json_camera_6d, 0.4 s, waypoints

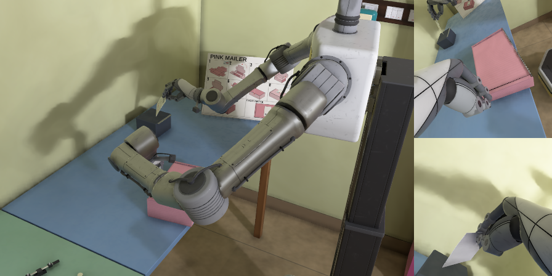R -175 -181 1997, -70 31 64, -51 -85 -15, 0, tips 19 49 131, 25 57 135, 6 53 132, -11 51 130. L -165 165 1476, -5 93 37, -10 36 -93, 0, tips 18 -44 134, 25 -55 136, 7 -54 135, -11 -56 131. Base. Camera 1051, 3 -86 -51
{"right": {"position": [-0.175, -0.181, 1.997], "rotation": [-0.500, 0.427, -0.754, -0.506, -0.850, -0.146], "gripper": 0.000, "thumb": [0.019, 0.049, 0.131], "index": [0.025, 0.057, 0.135], "middle": [0.006, 0.053, 0.132], "ring": [-0.011, 0.051, 0.130]}, "left": {"position": [-0.165, 0.165, 1.476], "rotation": [0.993, 0.087, -0.075, -0.102, 0.362, -0.927], "gripper": 0.000, "thumb": [0.018, -0.044, 0.134], "index": [0.025, -0.055, 0.136], "middle": [0.007, -0.054, 0.135], "ring": [-0.011, -0.056, 0.131]}, "base": [0.000, 0.000, 0.000]}

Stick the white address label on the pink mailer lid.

{"right": {"position": [-0.154, -0.153, 1.936], "rotation": [-0.553, 0.323, -0.768, -0.429, -0.901, -0.069], "gripper": 0.000, "thumb": [0.016, 0.074, 0.119], "index": [0.020, 0.034, 0.123], "middle": [0.006, 0.047, 0.129], "ring": [-0.011, 0.048, 0.129]}, "left": {"position": [-0.165, 0.165, 1.476], "rotation": [0.993, 0.087, -0.075, -0.102, 0.362, -0.927], "gripper": 0.000, "thumb": [0.018, -0.047, 0.134], "index": [0.024, -0.052, 0.135], "middle": [0.007, -0.053, 0.135], "ring": [-0.011, -0.056, 0.131]}, "base": [0.000, 0.000, 0.000]}
